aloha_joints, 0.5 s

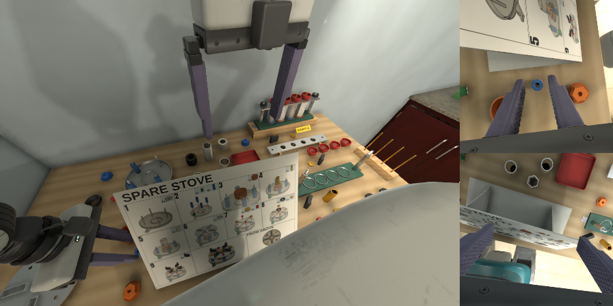R joints 135 40 -98 110 -51 98 -109, 342 -149 1198, 0 0 -100, 0 -100 0, 128. L joints 90 65 -107 132 88 -62 -31, 314 169 908, -4 -31 -95, -99 11 0, 36. Torso joints 403. Base. Head -24 49. Camera 141 -32 1369, 60 -27 -75, -41 -91 0
[1.571, 1.128, -1.862, 2.309, 1.537, -1.084, -0.538, 0.28, 2.350, 0.691, -1.706, 1.921, -0.883, 1.710, -1.903, 1.00, 0.403, 0.000, 0.000, 0.000, -0.418, 0.849]

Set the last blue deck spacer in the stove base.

[1.545, 1.125, -1.874, 2.303, 1.502, -1.061, -0.545, 0.29, 2.350, 0.690, -1.706, 1.921, -0.883, 1.710, -1.903, 1.00, 0.403, 0.000, 0.000, 0.000, -0.418, 0.849]
